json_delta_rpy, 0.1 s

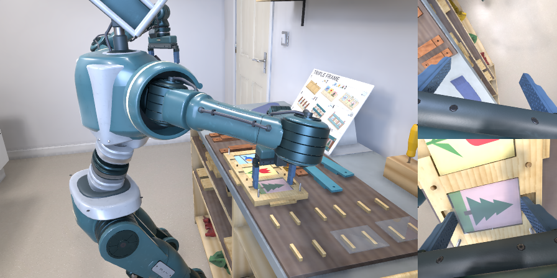R 361 -262 42, -2 4 -100, 94 -35 -3, 101. L 302 331 326, 0 -1 -100, -47 88 -1, 110. Base. Camera -243 -872 515, 49 79 -36, 84 -54 -2

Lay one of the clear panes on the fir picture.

{"right": {"position": {"x": 0.1, "y": -0.2, "z": -0.4}, "rotation": {"roll": -0.5, "pitch": -0.2, "yaw": 0.0}, "grip": 0.83}}
